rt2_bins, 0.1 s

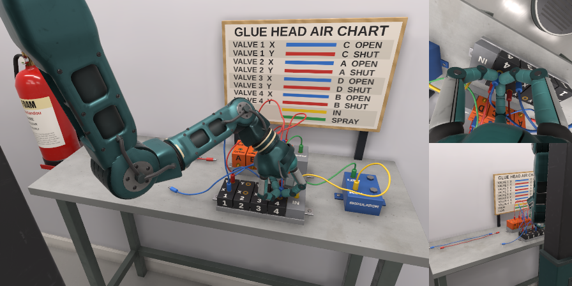R 398 -240 57, 14 -12 -98, 1 99 -12, 7, tips 0 -14 137, 5 3 132, -14 8 136. Base. Camera -189 -326 534, 80 35 -48, 37 -93 -5

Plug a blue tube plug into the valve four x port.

0 128 128 128 128 128 128 217 128 128 128 128 128 128 128 128 128 128 128 128
